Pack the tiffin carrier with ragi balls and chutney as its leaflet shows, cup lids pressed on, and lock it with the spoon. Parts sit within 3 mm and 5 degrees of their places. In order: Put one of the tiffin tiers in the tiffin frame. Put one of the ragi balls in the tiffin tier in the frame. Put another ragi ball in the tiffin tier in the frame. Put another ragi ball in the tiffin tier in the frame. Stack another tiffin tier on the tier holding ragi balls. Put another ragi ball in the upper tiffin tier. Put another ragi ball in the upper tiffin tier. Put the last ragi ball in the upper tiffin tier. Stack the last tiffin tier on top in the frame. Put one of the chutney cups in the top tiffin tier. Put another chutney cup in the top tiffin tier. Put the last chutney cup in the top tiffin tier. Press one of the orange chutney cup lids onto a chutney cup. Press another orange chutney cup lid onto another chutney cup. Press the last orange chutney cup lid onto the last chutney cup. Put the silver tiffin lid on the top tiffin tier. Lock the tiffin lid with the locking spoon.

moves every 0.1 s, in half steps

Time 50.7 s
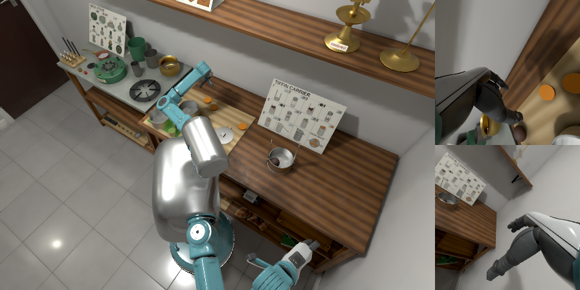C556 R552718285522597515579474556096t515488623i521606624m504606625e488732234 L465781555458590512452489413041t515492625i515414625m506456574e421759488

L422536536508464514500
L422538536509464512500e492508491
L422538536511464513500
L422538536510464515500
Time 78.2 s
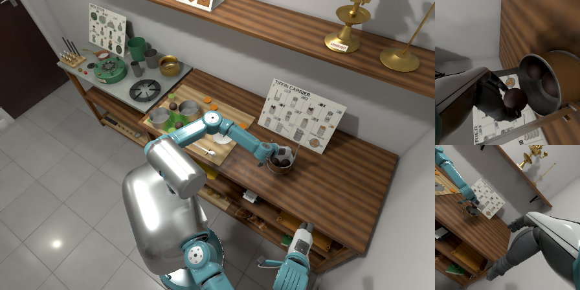C556 R553718296515597521555474580096t515488623i521606624m504606625e512733226 L575792435519566572403500525027t515485625i515429626m506456573e483744444

hold
hold
L502526497500498500500
L503554495e508524486
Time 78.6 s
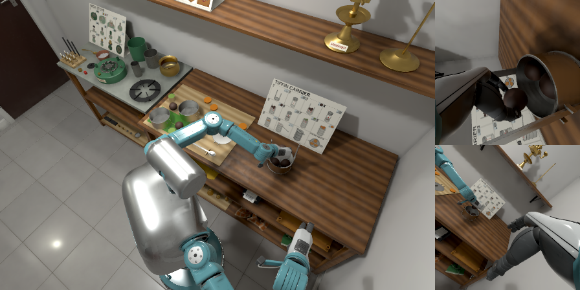C556 R553717296515597521555474580096t515488623i521606624m504606625e512733226 L575794434518567572403500524027t515485625i515429626m506456573e483745443

L501568494e506530485
L499560497
L499544502498500499500
L501528503
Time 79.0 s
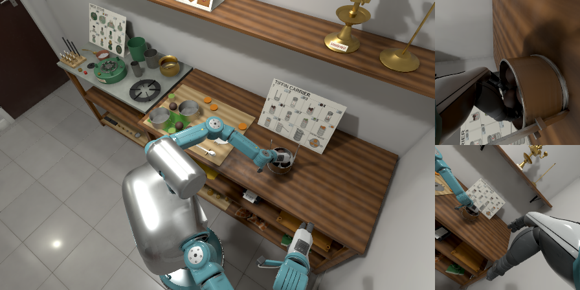C556 R553717296515597521555474580096t515488623i521606624m504606625e512733226 L575806434518567572403500524027t515485625i515429626m506456573e484751441

L502516504
L501512503
L499510502
L499510502
